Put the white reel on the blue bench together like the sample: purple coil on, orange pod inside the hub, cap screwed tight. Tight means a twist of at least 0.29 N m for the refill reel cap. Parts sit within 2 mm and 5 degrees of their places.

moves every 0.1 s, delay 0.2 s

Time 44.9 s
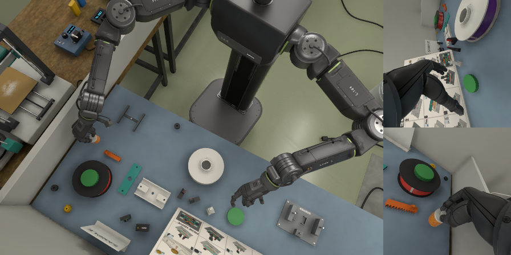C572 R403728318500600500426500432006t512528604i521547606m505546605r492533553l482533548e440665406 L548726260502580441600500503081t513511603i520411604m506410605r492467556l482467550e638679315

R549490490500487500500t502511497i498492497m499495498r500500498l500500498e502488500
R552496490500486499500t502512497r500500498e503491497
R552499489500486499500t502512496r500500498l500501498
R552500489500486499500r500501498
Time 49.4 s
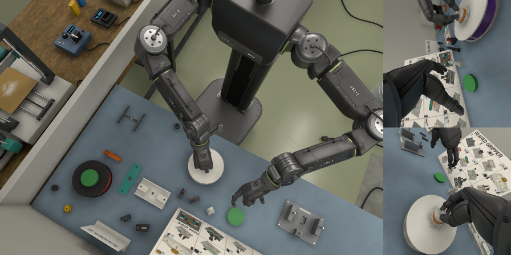C572 R513736294506600499521498402005t513529604i521547606m505545605r491536547l482535543e466668377 L548726260502580441600500503081t513511603i520411604m506410605r492467556l482467550e638679315

R501503503
hold
Rt501510497i498493497m499496498
Rt501508498i498494498m499497499
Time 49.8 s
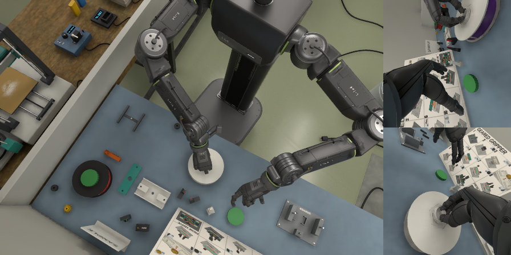C572 R513739294505600499521498402005t513529604i521547606m506545605r491536547l482535543e466669376 L549726260502580440600500503081t513511603i520411604m506410605r492467556l482467550e638679315

hold
hold
Rt501506498i499495498m500498499 Lt500498501i500502501m500502500
Rt500502500i500498500m500499500 Li500503502
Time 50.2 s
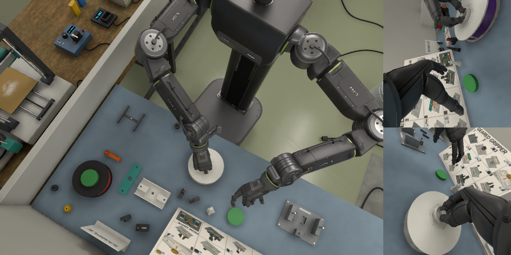C572 R513739294506600499521498402005t513529604i520548606m505545605r491536547l482535543e466669376 L548726260502580441600500503081t513511603i520411604m506410605r492467556l482467550e638679315

Rt500499500i500501500m500501500 Li500502501
Rt500499500i500501500m500502500
Rt500498500i500502500m500502500 Li500499500
Rt500498500i500503500m500503500
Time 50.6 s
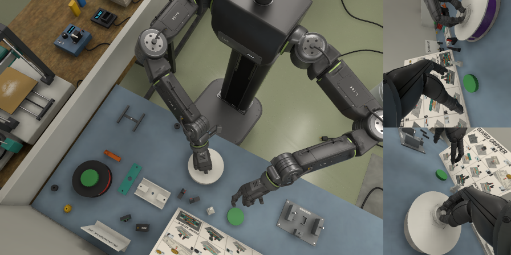C572 R513739294505600499521498402008t512527604i521549606m505546605r491536547l482535543e466669376 L548726260502580441600500503081t513508604i520414605m505412605r492467556l482467550e638679315

Rt500495500i500508500m500507500r500499501l500500501
Rt500494500i500510499m500508500r501498503l500500502
Rt500493500i500511499m500510501r500499505l500499503
Rt501492500i499509499m501508501l501498505
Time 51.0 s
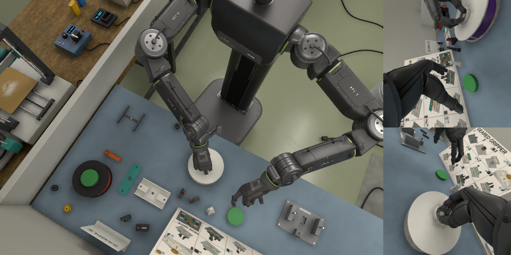C572 R513739294505600499521498402012t512526604i520551605m505549604r491535547l481535543e466669376 L548726260502580441600500503081t513508604i520413605m505412605r492467556l482467550e638679315

R500499501i499507500m501508501r500500502l500499503
R499489502499500500500t501492501i499502501m501507502r500500502l500500502
R498478506498499500500t500497501i500499501m500503501r500500504l501500502
R495474516492498499500t500501501i501497501m500498501
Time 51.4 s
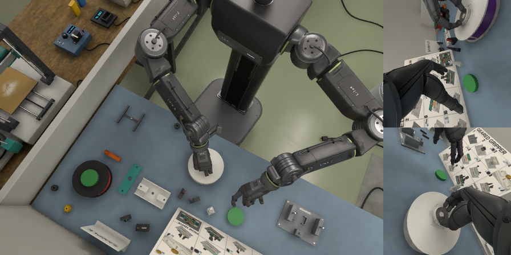C572 R513738294505600499521498402027t513520604i519562605m506559605r491534552l481533548e466669377 L548726260502580441600500503081t513508604i520413605m505412605r492467556l482467550e638679315

R492479528486497498500i501496500m500497500r500500502
R489488537482496497500t500504500i500499500
R488495541480495496500t500509498i499496499m500496498r500500498l500500499
R488499541480494496500t500501500i500499500m500499500r500499500l500500501
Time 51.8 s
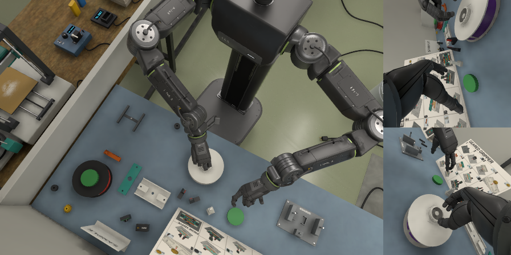C572 R511730301507599485523484404024t513521605i520558605m506557606r491534555l482533550e456666385 L549726260502580441600500503081t513508604i520413605m505412605r492467556l482467550e638679315

R489501539480494496500t500498500i500499500r500500501
R490501534483495497500r500500501l500500501
R492501527486497498500m500501500
R495501517
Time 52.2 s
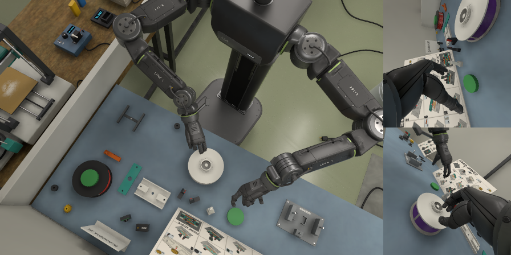C572 R507729313513592464528461412021t513523604i520557605m506556605r492534556l482533550e443680401 L548726260502580441600500503081t513508604i520413605m505412605r492467556l482467550e638679315

R498501509496499499500
R500501503
hold
hold
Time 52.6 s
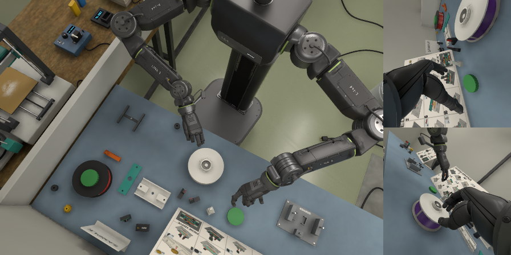C572 R506730317515589457529455416022t513522604i520557605m506557605r492534556l482533550e440686408 L548726260502580441600500503081t513508604i520413605m505412605r492467556l482467550e638679315

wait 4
L499498502
hold
hold
L500499502
hold
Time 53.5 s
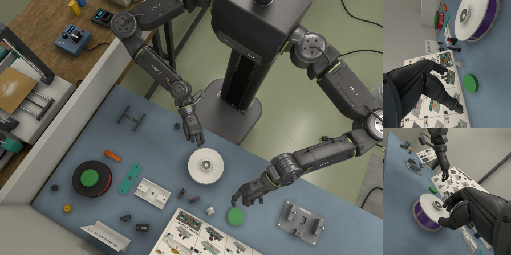C572 R506730317515589457529455416022t513522604i520557605m506557605r492534556l482533550e440686408 L548725260502580441600500503081t513508604i520413605m505412605r492467556l482467550e638679315

hold
L498503498504500500500t500499501i500502501m500502500
L497508494509500500500
L495513489514500500500
L494516487518500500500
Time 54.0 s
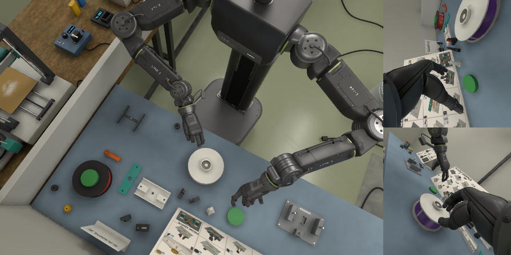C572 R506730317515589457529455416022t513522604i520557605m506557605r492534556l482533550e440686407 L548727259502583444600500503081t513508604i520414605m505414605r492467556l482467550e637679314

L493517485520500501500
L492517485520500501500
L492517485520500501500
L492518486520500501500
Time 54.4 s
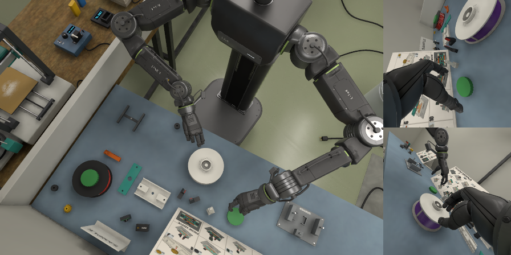C572 R506730316515589457529455416022t513522604i520557605m506557605r492534556l482533550e440686407 L546733254501593464600500503080t513507604i520416606m505414605r492467556l482467550e630682310

L493518486520500500500
L493519486519500500500
L493523488516500501500e461513490
L494528492512500501500e465514493
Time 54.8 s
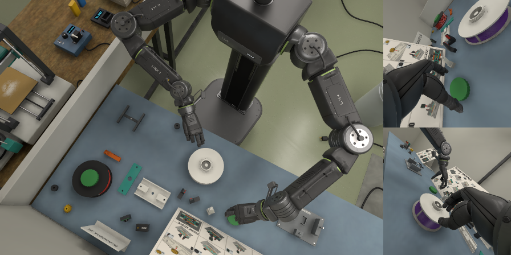C572 R506730317515589457529455416022t513522604i520557605m506557605r492534556l482533550e440686408 L543740249501599488600500503080t513507604i519416606m505414605r492467556l482467550e618686305

L497528496507499500500
L499523499
L500514501
L501506501
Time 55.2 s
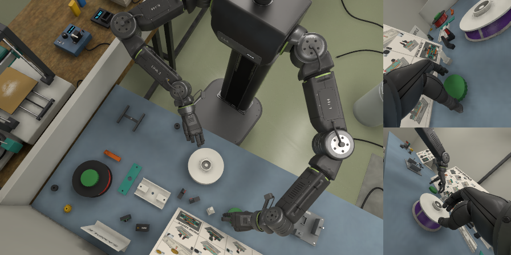C572 R506730316515589457529455416022t513522604i520557605m506557605r492534556l482533550e440686408 L542750247500600500600500503080t513507604i519416606m505414605r492467556l482467550e609691304

hold
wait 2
Lt500494500i500502499m500505500
L500499502i500502499
Li500501499m500505500
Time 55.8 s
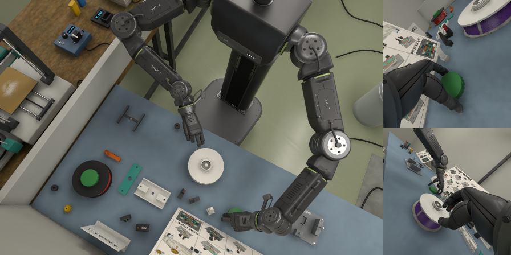C572 R506730317515589457529455416022t513522604i520557605m506557605r492534556l482533550e440686408 L542752247500600500600500504079t513507604i519416606m505414605r492467556l482467550e608691304

Lt500496500i501498499m500505500
Lt500495500i501497498m500505500
Lt500494500i501496498m500505500
Lt500495500i500492498m500505500
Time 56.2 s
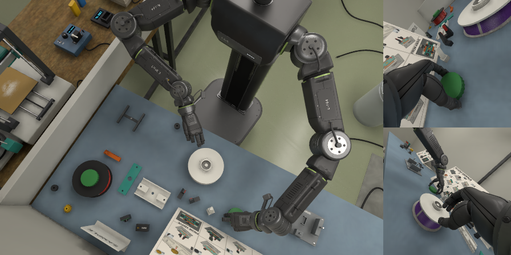C572 R506730317515589457529455416022t513522604i520557605m506557605r492534556l482533550e440686408 L542752247500600500600500504066t513500604i519421607m505421605r492467556l482467550e608691304

Lt499500500m500505500
Lt500496500i500496499m500502500
Lt500486500i500504501m500505499r500499498l500499499
Lt501476498i500510502m500509498r500500497l500500498
